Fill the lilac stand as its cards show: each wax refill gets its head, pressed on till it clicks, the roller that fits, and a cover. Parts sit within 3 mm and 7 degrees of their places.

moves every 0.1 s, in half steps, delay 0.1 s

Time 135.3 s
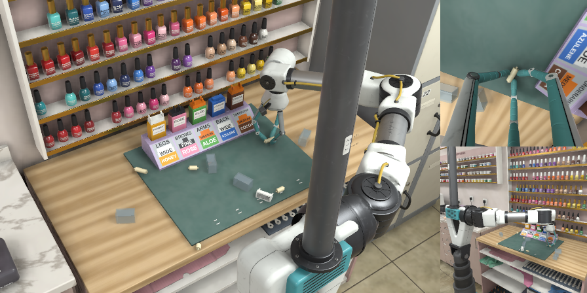C542 R552791578500600500453500588013t500485699i509508698m491508698e620699518

R496472496t500508498i499495500m504493499
R479448490i501494500m501493499
R456430483m500493499
R420420473502498500500e460468514
R393418464502496500500i495495497m504495498
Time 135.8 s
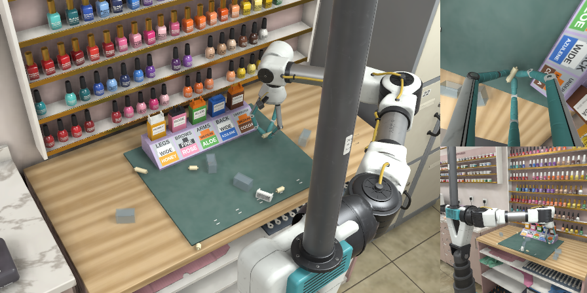C542 R546781576500600500452499588012t500484699i509507698m492507698e617696518

R373420460
R366426458500496500500
R360432459500496502500e401468522
R357436461500494502500t500509497i497495499
R355440460
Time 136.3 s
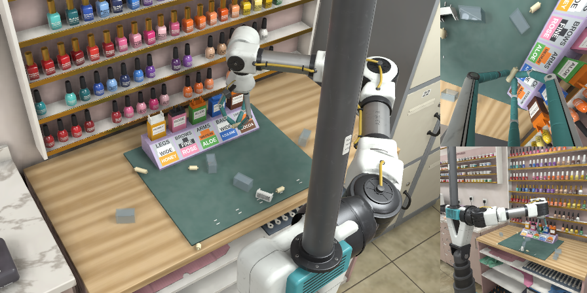C542 R517766568499600501450499586011t500484699i508507697m492507698e599688523

R355444464502494500500
R353448468e373476501
R352450472502496502500e368480494
R349454478502496502500e357482485
R351460484502496502500e348492476
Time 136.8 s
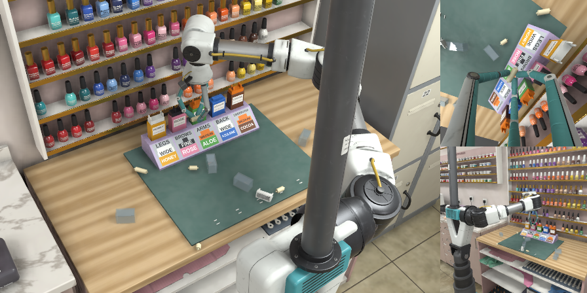C542 R486755562499600502447498585012t500485699i508507698m492507698e571683523

R362472497502496500500e347498464
R380480509502496500500
R414490517
R446496518
R476500514
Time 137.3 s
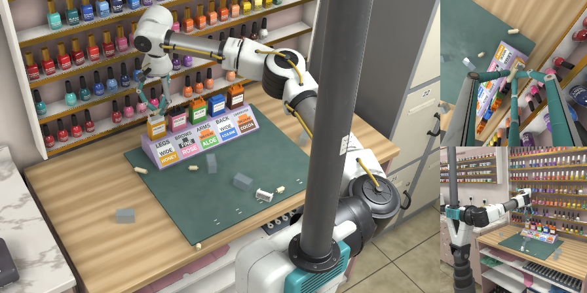C542 R462751564499600502445498583012t500485699i508507698m492507698e542683515

hold
hold
hold
Ri497494498m503493497
hold
